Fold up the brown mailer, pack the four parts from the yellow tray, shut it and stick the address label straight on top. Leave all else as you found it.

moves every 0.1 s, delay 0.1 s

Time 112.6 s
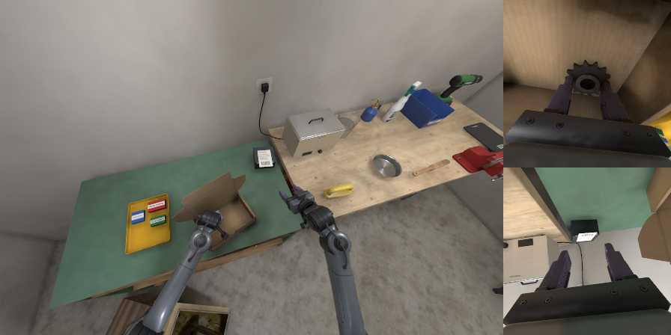C559 R540673325469559575408501461058e567653196 L452714300484596523419500442046e429652204

L500450492499499500500
L496453488499497500500
L482469478500492501500
L469487468501487502500
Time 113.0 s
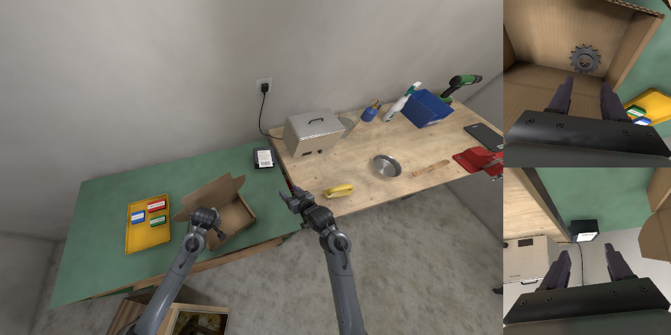C559 R540673325469559575408501461058e567653196 L451693296483596522421500439046e425651202

L461497464501484502500
L461499464501483501500
L461500464501483501500
L460500464501484502500e481488465
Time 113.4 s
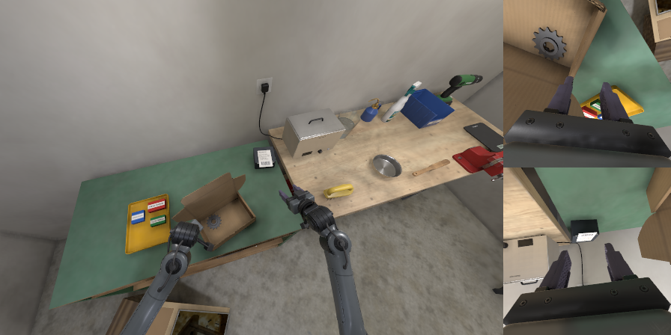C559 R540673325469559575408501461058e567653196 L435691280476595519438500422046e414648189

L458500468501484502500
L456501473501484502500
L453501483500485502500
L450502493500487501500
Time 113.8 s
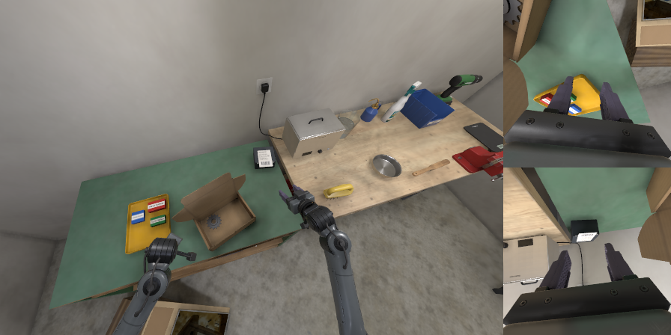C559 R540674325469559575408500461058e567653196 L415691267470594514458500409046e407643174

L450503506500489501500
L451504515500491501500
L451504522500493500500
L452504523500494500500
